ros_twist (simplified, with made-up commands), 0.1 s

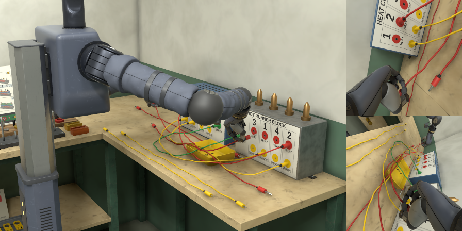R 560 -236 970, 42 -9 -90, 5 100 -8, 0, tips 18 38 107, 19 52 108, 7 45 63, -11 44 56, -22 42 51. L 552 427 938, 16 48 -86, -94 34 1, 0, tips 18 -39 106, 20 -50 108, 7 -43 68, -10 -40 60, -20 -39 55. Base. Camera -403 -1475 1542, 46 84 -29, 87 -49 0

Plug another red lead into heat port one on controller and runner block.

right_twist: {linear: {x: 0.042, y: 0.009, z: 0.000}, angular: {x: 0.00, y: 0.01, z: 0.16}}
right_gripper: {position: 0.000}
right_thumb: {thumb_x: 0.000, thumb_y: 0.000, thumb_z: 0.000}
right_index: {index_x: 0.000, index_y: 0.000, index_z: 0.000}
right_middle: {middle_x: 0.000, middle_y: 0.000, middle_z: 0.000}
right_ring: {ring_x: 0.000, ring_y: 0.000, ring_z: 0.000}
right_little: {little_x: 0.000, little_y: 0.000, little_z: 0.000}
left_twist: {linear: {x: -0.028, y: -0.127, z: 0.057}, angular: {x: -0.03, y: 0.10, z: -1.02}}
left_gripper: {position: 0.000}
left_thumb: {thumb_x: -0.001, thumb_y: 0.021, thumb_z: 0.022}
left_index: {index_x: -0.001, index_y: -0.021, index_z: 0.022}
left_middle: {middle_x: 0.001, middle_y: -0.010, middle_z: 0.000}
left_ring: {ring_x: 0.001, ring_y: -0.009, ring_z: 0.011}
left_little: {little_x: -0.006, little_y: -0.011, little_z: -0.005}
cmd_vel: {linear: {x: 0.000, y: 0.000}, angular: {z: 0.00}}
